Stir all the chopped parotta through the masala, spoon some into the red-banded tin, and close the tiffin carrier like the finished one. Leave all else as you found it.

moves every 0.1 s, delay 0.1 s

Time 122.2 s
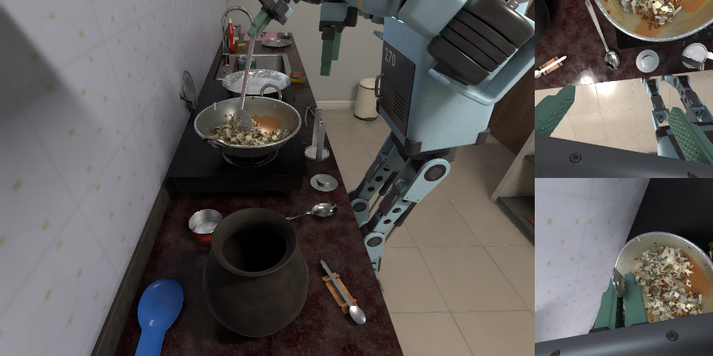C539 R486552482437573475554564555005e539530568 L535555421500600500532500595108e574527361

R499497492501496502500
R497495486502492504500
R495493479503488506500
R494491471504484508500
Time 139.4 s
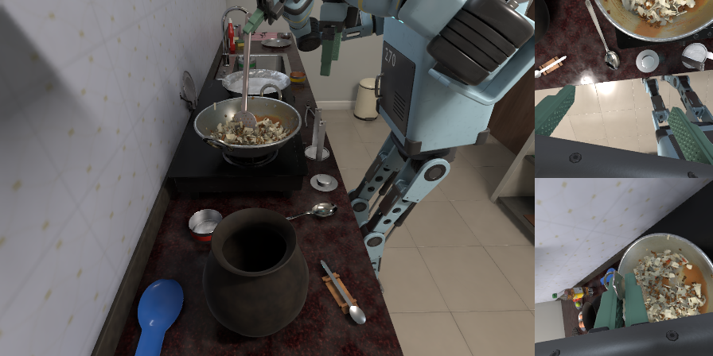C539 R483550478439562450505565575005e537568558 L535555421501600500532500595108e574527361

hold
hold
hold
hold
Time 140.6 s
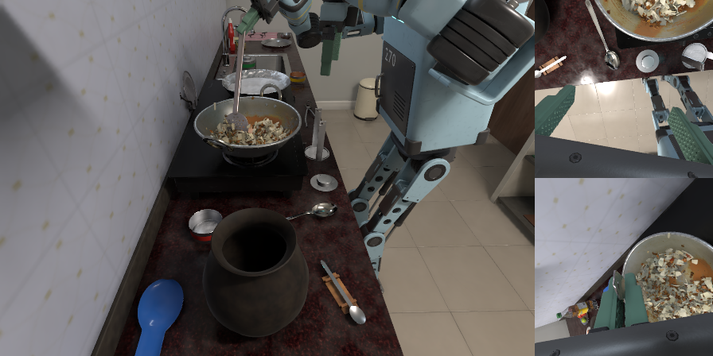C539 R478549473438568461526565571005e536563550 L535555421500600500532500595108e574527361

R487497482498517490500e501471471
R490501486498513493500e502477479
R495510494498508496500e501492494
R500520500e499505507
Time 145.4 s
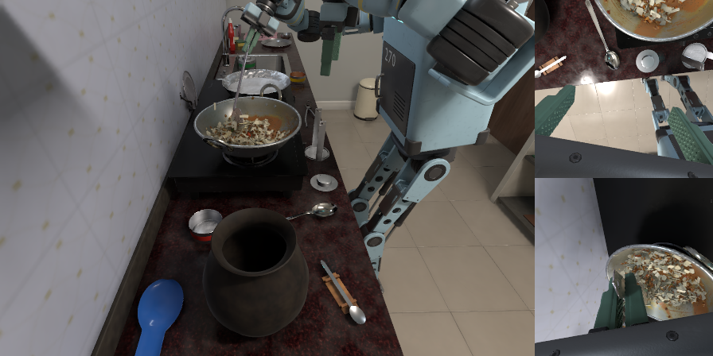C539 R481568499456580459582554517005e541565577 L535555421501600500532500595108e574527361

hold
hold
hold
hold
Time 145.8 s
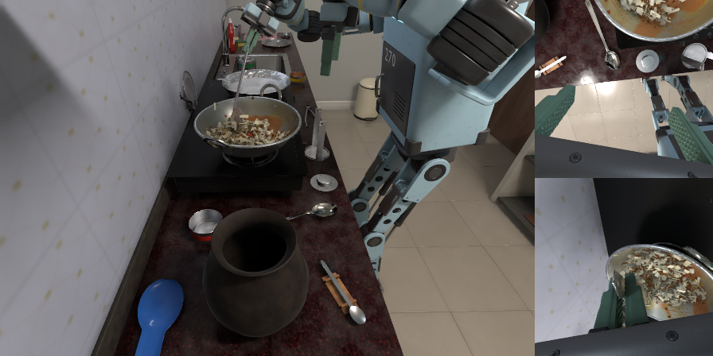C539 R481568499456580459582554517005e541565577 L535555421500600500532500595108e574527361

hold
hold
hold
hold
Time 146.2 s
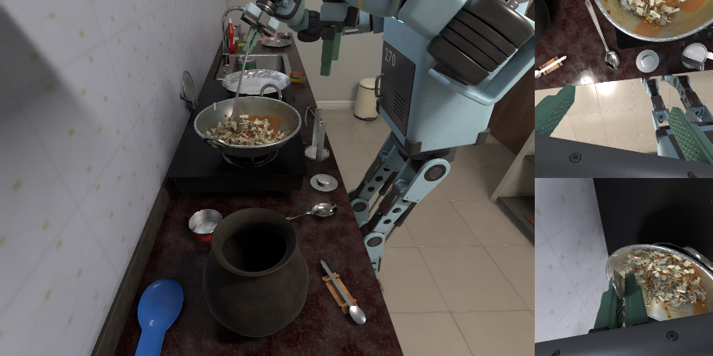C539 R481568499456580459582554517005e541565577 L535555421500600500532500595108e574527361

hold
hold
hold
hold
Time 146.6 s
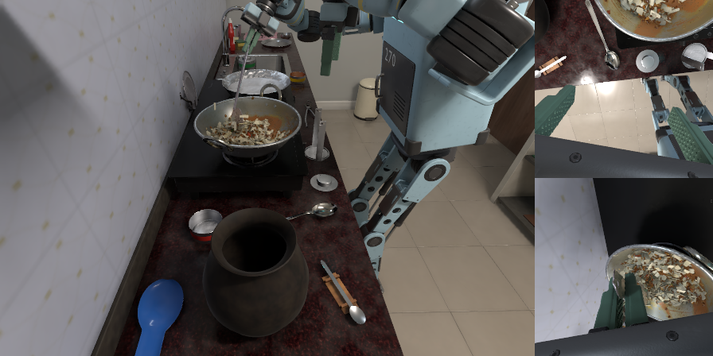C539 R481568499456580459582554517005e541565577 L535555421500600500532500595108e574527361

hold
hold
hold
hold
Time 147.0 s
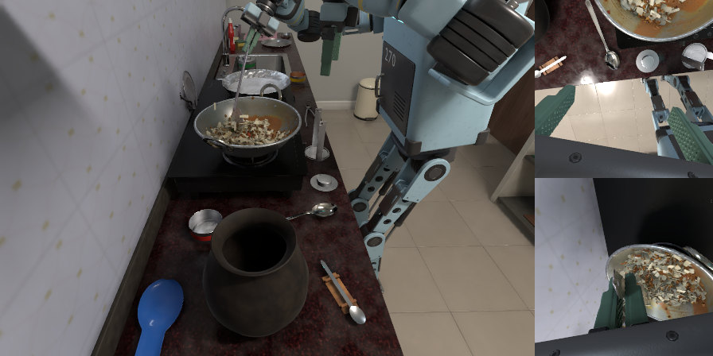C539 R481568499456580459582554517005e541565577 L535555421500600500532500595108e574527361

hold
hold
hold
hold
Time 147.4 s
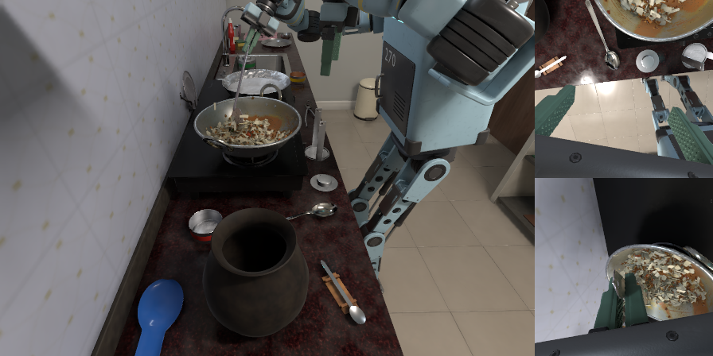C539 R481568499456580459582554517005e541565577 L535555421500600500532500595108e574527361

hold
hold
hold
hold
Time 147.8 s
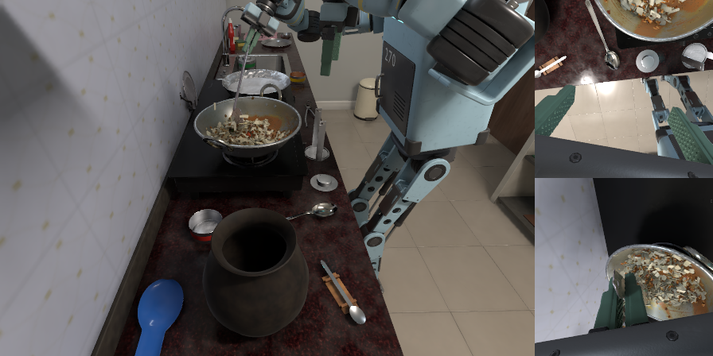C539 R481568499456580459582554517005e541565577 L535555421500600500532500595108e574527361

hold
hold
hold
hold
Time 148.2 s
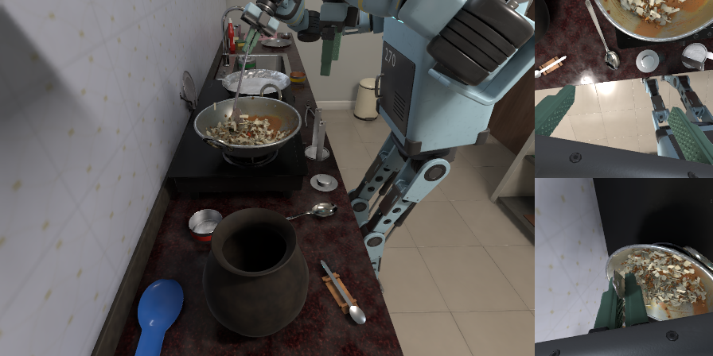C539 R481568499456580459582554517005e541565577 L535555421500600500532500595108e574527361

hold
hold
hold
hold
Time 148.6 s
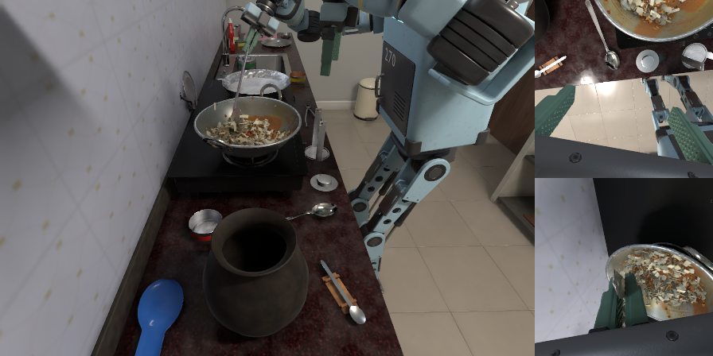C539 R481568499456580459582554517005e541565577 L535555421500600500532500595108e574527361

hold
hold
hold
hold
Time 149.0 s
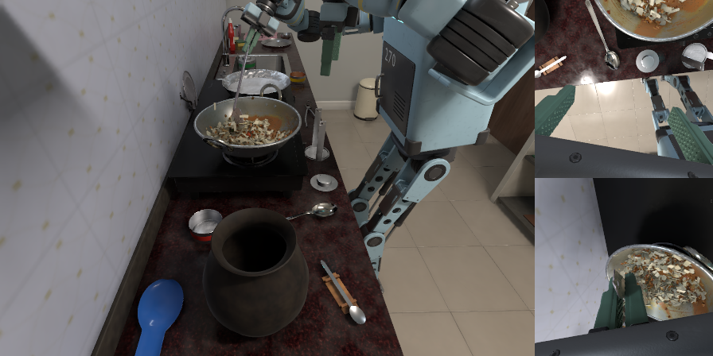C539 R481568499456580459582554517005e541565577 L535555421500600500532500595108e574527361

hold
hold
hold
hold
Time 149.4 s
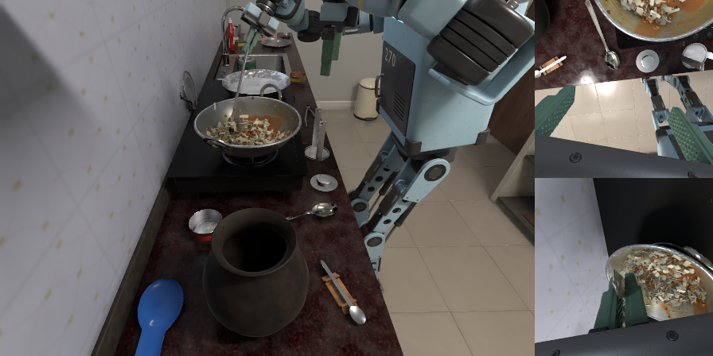C539 R481568499456580459582554517005e541565577 L535555421500600500532500595108e574527361

hold
hold
hold
hold
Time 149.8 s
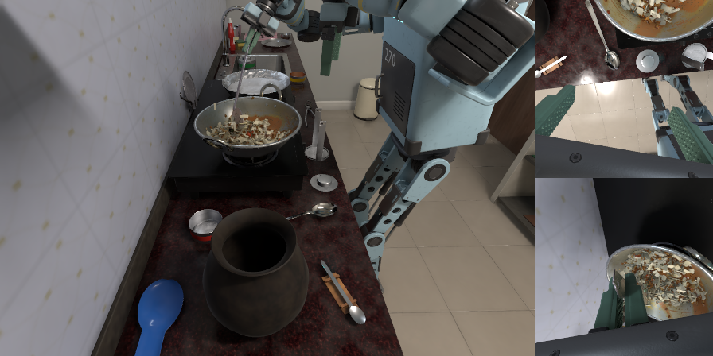C539 R481568499456580459582554517005e541565577 L535555421500600500532500595108e574527361

hold
hold
hold
hold
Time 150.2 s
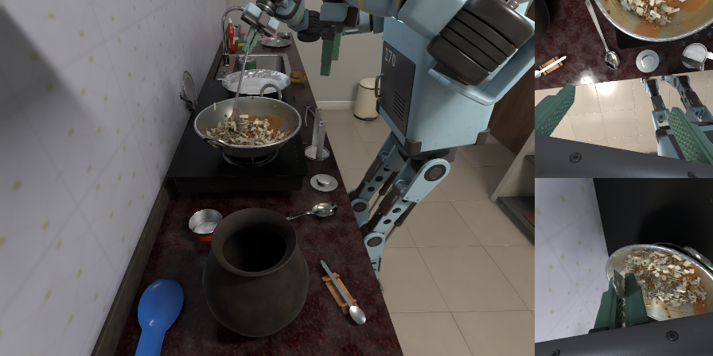C539 R481568499456580459582554517005e541565577 L535555421500600500532500595108e574527361

hold
hold
hold
hold
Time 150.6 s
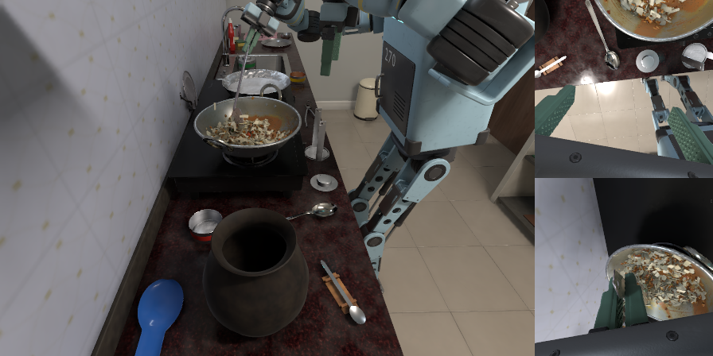C539 R481568499456580459582554517005e541565577 L535555421500600500532500595108e574527361

R500499500500498502500
R500498501501496505500
R499497502503494509500
R499495503505492512500
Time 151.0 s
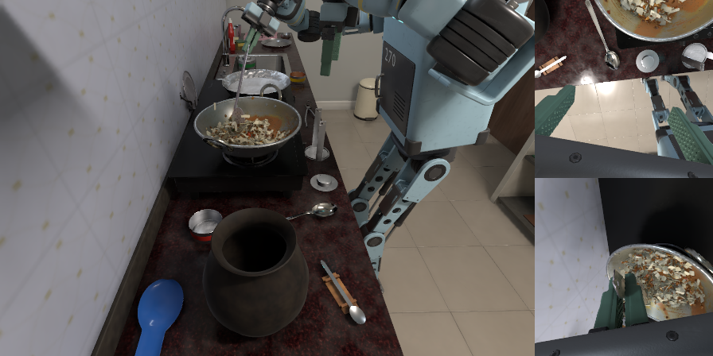C539 R481568499453578458578559522005e541565578 L535555421500600500532500595108e574527361

R499493503506490515500
R499492504506489517500
R500492504507488518500
R500492504507487519500
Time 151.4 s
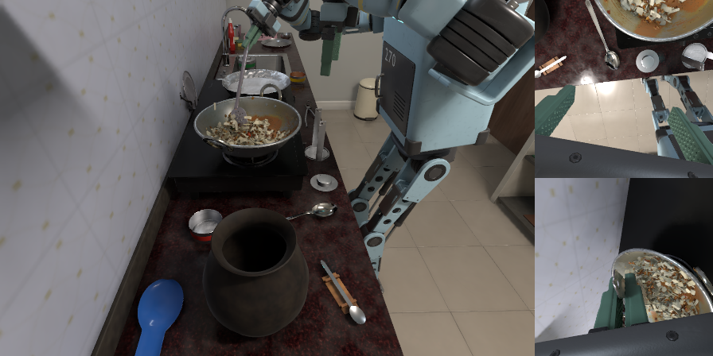C539 R480565501442569457557572539005e543565583 L535555421500600500532500595108e574527361

R500492503507487518500
R500492503507488517500
R500495503506489516500
R501501503504491514500
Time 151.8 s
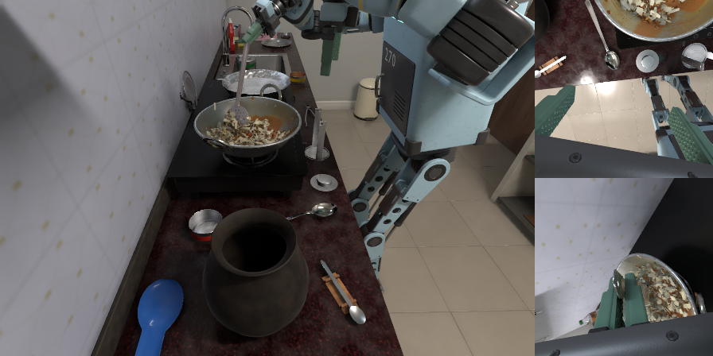C539 R480561502434557451526578556005e546566589 L535555421500600500532500595108e574527361

R501512504500494509500
R501521505497497505500
R500526505496499503500
R500527505496500501500
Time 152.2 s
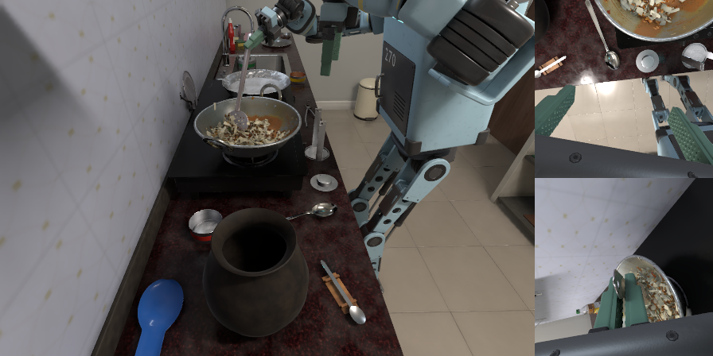C539 R481568504431548445511582557005e551572595 L535555421501600500532500595108e574527361

R501526505494501501500
R501524505493501501500
R500523506492500501500
R500523506491501502500
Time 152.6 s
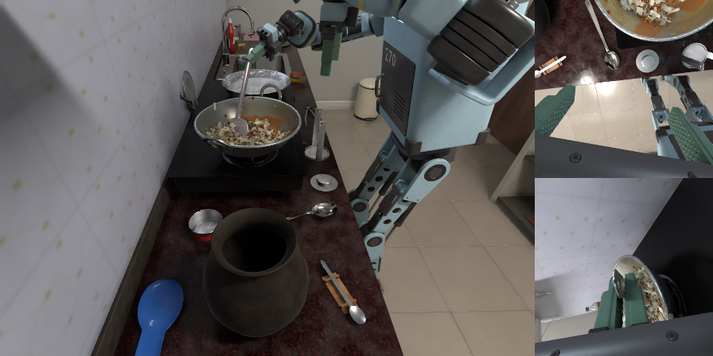C539 R481579506431540440509588547005e558581600 L535555421500600500532500595108e574527361

R500521505492501502500
R501518505493501502500
R500516505494501501500
R500514505495501501500
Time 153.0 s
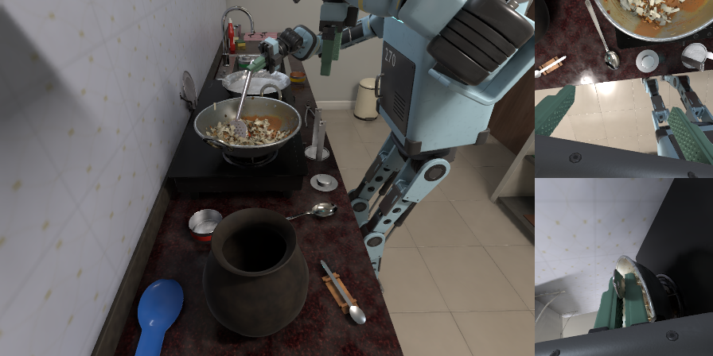C539 R482587508429529436507594535005e566589603 L535555421500600500532500595108e574527361

R500512505496500501500
R500510505497500501500
R500506503
hold
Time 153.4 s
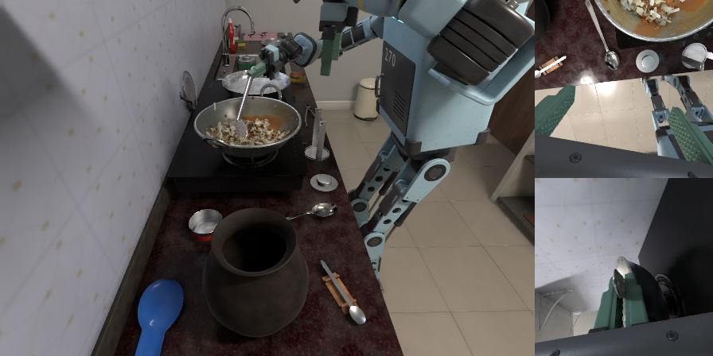C539 R482592510429524433505596528005e570593604 L535555421500600500532500595108e574527361

R500501500
hold
R500501500501501500500
hold
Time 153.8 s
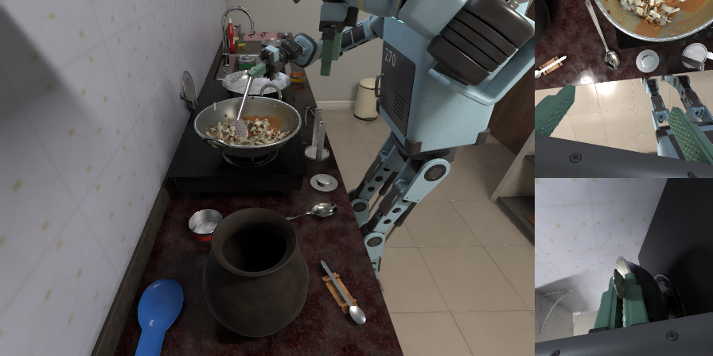C539 R482592510429524434505596528005e570593604 L535555421500600500532500595108e574527361

hold
hold
hold
hold
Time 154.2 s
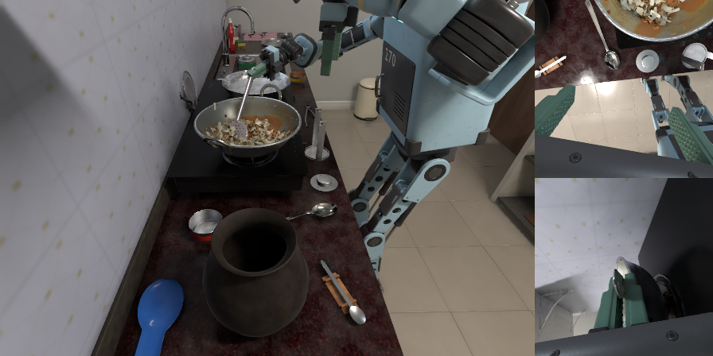C539 R482592510429524434506596528005e571593604 L535555421500600500532500595108e574527361

hold
hold
hold
hold
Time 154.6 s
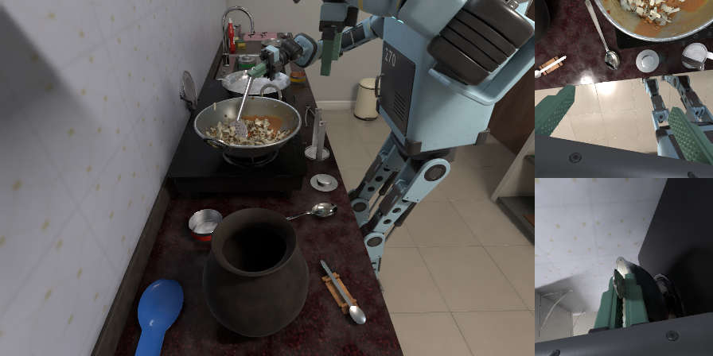C539 R482592510429524434506596529005e571593604 L535555421500600500532500595108e574527361

hold
hold
hold
hold
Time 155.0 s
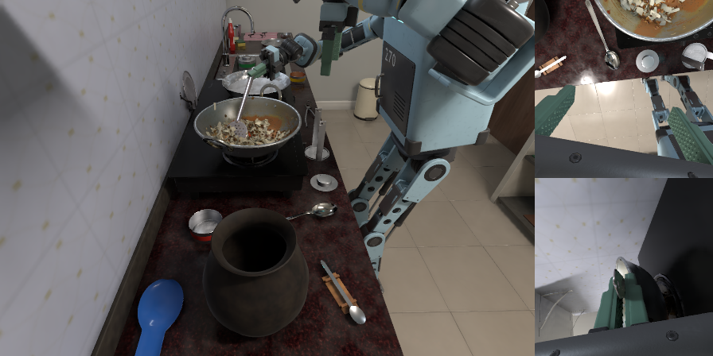C539 R482592510429524434506596529005e571593604 L535555421500600500532500595108e574527361

hold
hold
R499500500500500500540
hold
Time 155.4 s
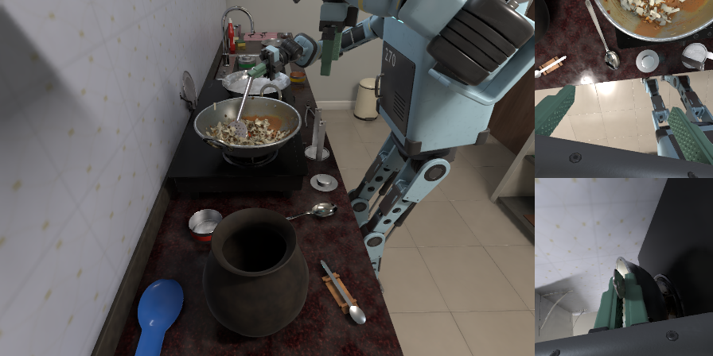C539 R482592510429524434506596529005e571593604 L535555421500600500532500595108e574527361

R500500500500500500500
hold
hold
hold
